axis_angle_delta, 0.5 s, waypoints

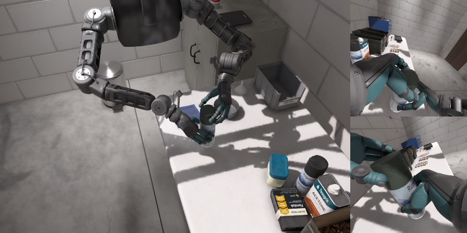R 648 108 142, 1 82 -57, 100 -1 0, 58, tips 14 11 124, 21 83 125, 3 85 125, -13 83 121. L 646 102 251, 12 -73 -67, -99 -15 -2, 77, tips 15 -1 124, 21 -91 125, 4 -94 125, -12 -94 122. Base. Camera 1335 -189 1029, -66 15 -73, 27 96 -4

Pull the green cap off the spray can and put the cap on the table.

right position: 0.0 0.0 0.1; gripper: 4.3; thumb: 0.8 6.1 -2.8; index: -0.1 -3.7 -1.0; middle: 0.1 -2.2 -0.5; ring: 0.1 -1.0 -0.1
left position: 0.1 -0.4 -0.4; rotation: 0.68 -0.22 0.70 0.3; gripper: 5.9; thumb: 0.0 -1.0 0.0; index: 0.0 0.9 0.0; middle: 0.0 1.0 0.0; ring: 0.0 1.0 0.0
base: 0.0 0.0 0.0
